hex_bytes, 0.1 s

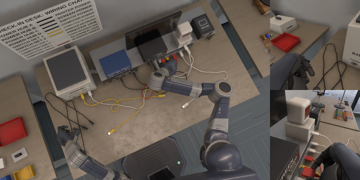R 167 1101 367, -16 88 44, 93 -1 37, 7, tips 16 31 124, 16 62 125, 7 45 62, -10 43 55, -22 42 50. L -333 1122 17, 10 88 46, 98 0 -22, 13, tips 17 -27 107, 17 -67 108, 7 -43 74, -10 -40 66, -22 -39 59. Base. Camera 1996, 0 98 19, 100 0 0

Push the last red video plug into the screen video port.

82D7FB8167E87F880FFFF800800800800800800800800800800800800800800800800800800800800800DC0800800800800800800800800800800800800800800800800800800
